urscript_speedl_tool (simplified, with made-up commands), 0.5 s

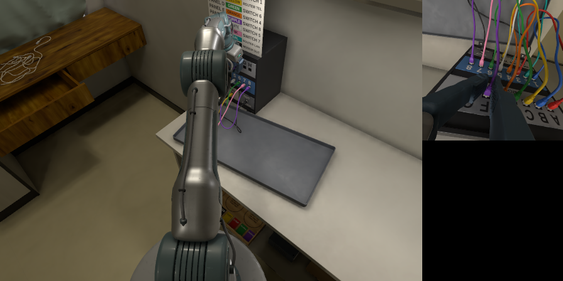R 38 691 955, 23 93 29, -71 -4 70, 10. Base. Camera 1681, -7 77 64, 100 9 0

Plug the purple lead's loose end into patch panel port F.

speedl(in_tool([0.000, -0.001, -0.001, 0.01, 0.01, 0.01]), a=5)
rq_move(184)
set_base([0.000, 0.000, 0.000])
